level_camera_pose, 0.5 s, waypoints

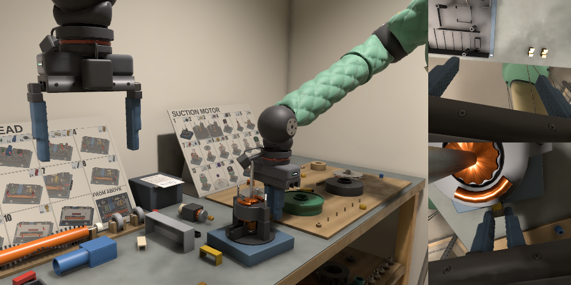R 143 320 823, 0 100 0, -62 0 79, 16. L -164 98 488, 0 100 0, 79 0 62, 110. Base. Camera 1204, 0 18 98, 100 -1 0
R536580456500600500438500579016 L459524372500600500579500562110 B500500500

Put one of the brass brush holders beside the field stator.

R534580455500600500438500578000
